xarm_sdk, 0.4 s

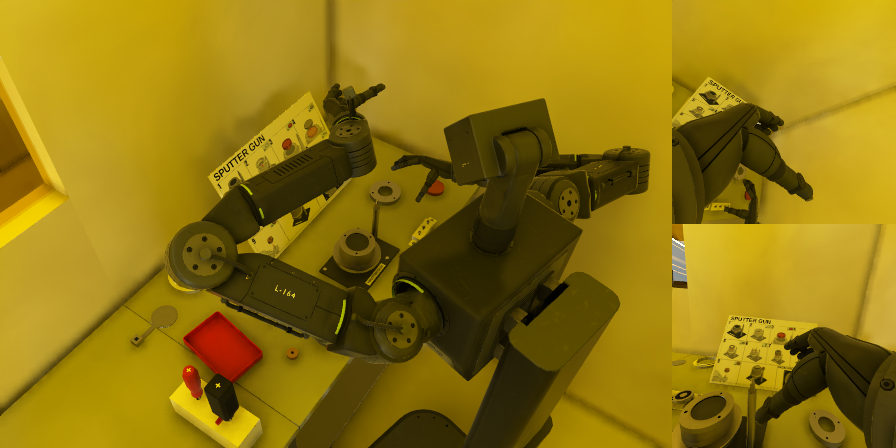R 431 -241 225, 33 69 -65, 89 0 45, 81, tips 13 -10 103, 18 89 104, 3 90 105, -11 90 102, -24 88 86. L 416 -43 606, 29 -96 0, -88 -26 39, 81, tips 13 10 103, 18 -89 104, 3 -90 105, -11 -90 102, -24 -88 86. Base. Camera -237 588 1249, 50 -44 -75, -66 -75 0
right.set_servo_cartesian([431.3, -241.3, 224.6, 145.1, -38.0, 113.1])
right.set_gripper_position(850)
right.move_thumb(12.6, -10.5, 103.3)
right.move_index(17.7, 89.1, 104.2)
right.move_middle(3.3, 89.7, 105.2)
right.move_ring(-10.5, 90.0, 102.1)
right.move_little(-23.6, 87.9, 85.7)
left.set_servo_cartesian([415.5, -42.7, 606.0, 89.6, -67.1, 17.1])
left.set_gripper_position(850)
left.move_thumb(12.7, 10.3, 103.3)
left.move_index(17.7, -89.0, 104.3)
left.move_middle(3.4, -89.5, 105.3)
left.move_ring(-10.5, -90.1, 102.1)
left.move_little(-23.6, -87.9, 85.7)
base.move(0.0, 0.0, 0.0)

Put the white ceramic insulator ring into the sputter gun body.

right.set_servo_cartesian([431.1, -241.3, 224.6, 145.0, -38.0, 113.1])
right.move_thumb(12.5, -10.3, 103.3)
right.move_index(17.8, 89.0, 104.3)
right.move_middle(3.3, 89.6, 105.3)
right.move_ring(-10.6, 89.9, 102.2)
right.move_little(-23.6, 87.8, 85.8)
left.set_servo_cartesian([397.7, -74.4, 591.0, 79.9, -49.4, 15.7])
base.move(0.1, -0.1, 0.0)
